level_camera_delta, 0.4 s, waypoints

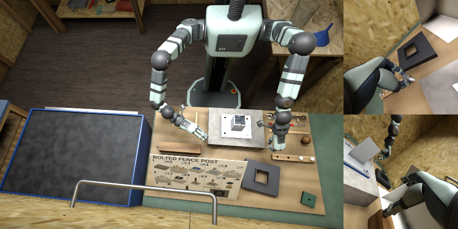R 55 991 297, 50 79 -36, 64 -62 -45, 81, tips 13 -10 103, 18 89 104, 3 90 105, -11 90 102. L 405 1005 230, 0 100 7, -14 -7 99, 6, tips 13 -25 104, 15 -49 105, 6 -38 52, -8 -36 47. Base. Camera 1136, -8 92 39, 100 9 0

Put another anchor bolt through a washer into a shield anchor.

R500500500500500500500t500500500r500500500 L410488531506524500494t502485495i502515494m500500500r500500500 B500500500
